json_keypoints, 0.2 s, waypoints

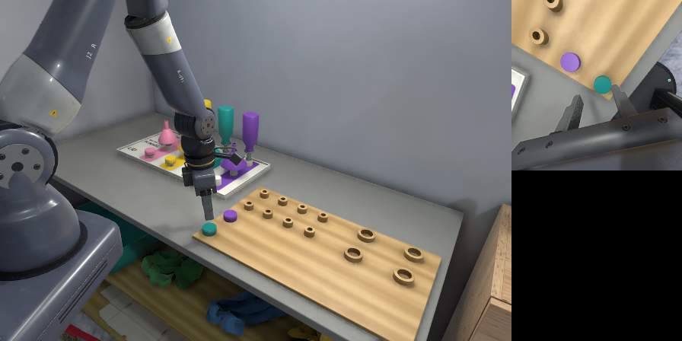R 351 -210 835, 4 -9 -100, -91 -41 0, 50. Base. Camera -334 -432 1326, 87 14 -47, 18 -98 4
{"arm": {"points": [346.5, -199.6, 954.0, 383.3, -195.7, 834.7, 319.6, -224.1, 834.5]}, "base": [0.0, 0.0, 0.000]}

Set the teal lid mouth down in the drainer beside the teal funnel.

{"arm": {"points": [339.9, -205.7, 942.5, 375.5, -202.3, 822.8, 311.3, -229.4, 823.2]}}
